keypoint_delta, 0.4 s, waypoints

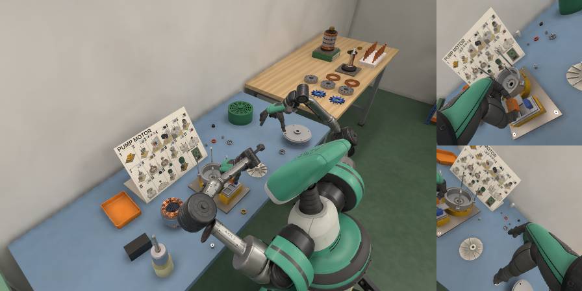R 230 793 1023, 1 100 1, -86 0 52, 95, tips 15 -9 124, 24 101 126, 6 102 126, -10 40 66, -21 39 60. L 31 921 821, 0 100 0, 76 0 -66, 14, tips 15 -27 124, 15 -66 125, 7 -45 63, -10 -42 56, -22 -41 51. Base. Camera 1056, -2 66 75, 100 3 0

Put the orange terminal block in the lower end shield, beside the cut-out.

R500500500496500502504499497t500500500i500501500r500500500l500500500 L499505499491501509512501491t501486497i502514497m500500500r500500500l501501501 B500500500
